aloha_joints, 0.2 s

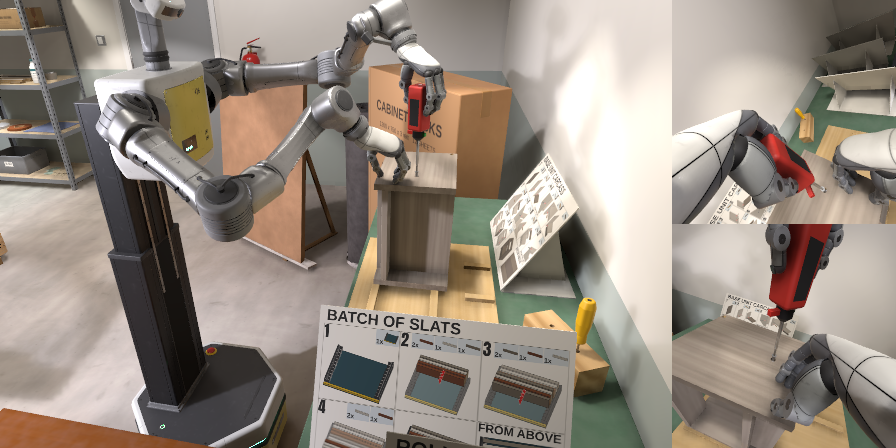R joints 59 43 -46 114 45 -81 80, 682 -70 1077, 4 36 -93, 100 -2 3, 24, tips 15 31 134, 24 70 136, 7 71 135, -11 71 131. L joints 89 27 -46 78 65 -85 30, 750 -35 1231, 1 1 -100, -83 55 -1, 35, tips 14 -25 134, 24 -76 135, 6 -76 135, -12 -63 130. Torso joints 861. Base. Camera 807 -1200 1509, -20 87 -45, 98 21 -3
[1.547, 0.467, -0.804, 1.367, 1.136, -1.481, 0.528, 0.34, 0.014, -0.025, 0.134, 0.024, -0.076, 0.135, 0.006, -0.076, 0.135, -0.012, -0.063, 0.130, 1.029, 0.748, -0.800, 1.998, 0.789, -1.412, 1.389, 0.23, 0.015, 0.031, 0.134, 0.024, 0.070, 0.136, 0.007, 0.071, 0.135, -0.011, 0.071, 0.131, 0.861, 0.000, 0.000, 0.000]

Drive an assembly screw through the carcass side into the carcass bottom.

[1.542, 0.462, -0.805, 1.352, 1.148, -1.470, 0.495, 0.19, 0.012, -0.074, 0.111, 0.022, -0.044, 0.122, 0.006, -0.057, 0.128, -0.012, -0.070, 0.131, 1.010, 0.741, -0.800, 1.978, 0.804, -1.394, 1.386, 0.23, 0.016, 0.030, 0.134, 0.024, 0.070, 0.136, 0.007, 0.070, 0.135, -0.014, 0.082, 0.135, 0.860, 0.000, 0.000, 0.000]
